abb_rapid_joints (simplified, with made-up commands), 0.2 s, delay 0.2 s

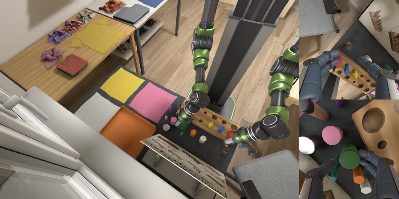R joints -19 4 78 -35 -59 -117, 518 -132 52, 0 0 -100, -85 53 0, 40, tips 0 -28 145, 12 29 146, -12 29 146. L joints -2 9 90 34 -77 121, 560 140 163, 0 -1 -100, 50 -87 1, 47, tips 0 33 146, 12 -32 146, -12 -32 147. Torso joints 730. Base. Camera 933 -79 1000, -43 -29 -85, -46 88 -7
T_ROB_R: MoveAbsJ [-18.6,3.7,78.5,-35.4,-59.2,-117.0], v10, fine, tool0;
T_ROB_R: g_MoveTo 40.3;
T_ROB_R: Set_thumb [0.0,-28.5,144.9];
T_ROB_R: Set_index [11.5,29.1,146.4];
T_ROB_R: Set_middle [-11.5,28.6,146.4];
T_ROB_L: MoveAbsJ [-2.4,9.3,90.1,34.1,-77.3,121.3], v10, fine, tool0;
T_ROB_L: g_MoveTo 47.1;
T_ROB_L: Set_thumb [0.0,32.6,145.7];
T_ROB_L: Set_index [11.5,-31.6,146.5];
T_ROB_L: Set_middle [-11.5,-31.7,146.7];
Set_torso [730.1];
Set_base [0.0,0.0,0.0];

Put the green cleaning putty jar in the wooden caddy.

T_ROB_R: MoveAbsJ [-18.5,3.0,81.7,-34.5,-61.3,-118.7], v80, fine, tool0;
T_ROB_R: g_MoveTo 25.4;
T_ROB_R: Set_thumb [0.0,-15.9,141.6];
T_ROB_R: Set_index [11.5,18.7,144.1];
T_ROB_R: Set_middle [-11.5,17.9,144.4];
T_ROB_L: g_MoveTo 46.9;
T_ROB_L: Set_thumb [0.0,32.8,145.7];
T_ROB_L: Set_index [11.5,-31.3,146.4];
T_ROB_L: Set_middle [-11.5,-31.3,146.7];
